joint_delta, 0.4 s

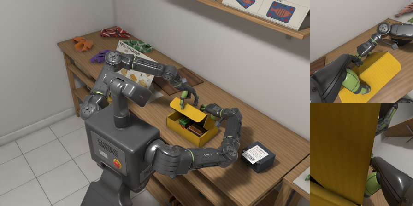R joints 65 26 -58 56 117 -60 -77, 617 -67 894, 18 42 -89, 9 89 44, 72, tips 15 3 124, 24 90 125, 6 90 125, -10 40 66, -21 39 59. L joints 116 25 -109 96 98 -50 58, 502 -15 1027, -20 -23 -95, -93 34 12, 71, tips 15 -4 124, 23 -89 125, 7 -89 125, -10 -41 66, -21 -39 60. Torso joints 378. Base. Camera -587 -684 2022, 61 51 -61, 64 -77 0

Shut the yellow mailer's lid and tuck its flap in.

R501498500496501498498501t500500500i500500500m500500500r500500500l501500500 L499542448648183596725473t500483499i500509500m500508499r500500497l500500497 B500500500
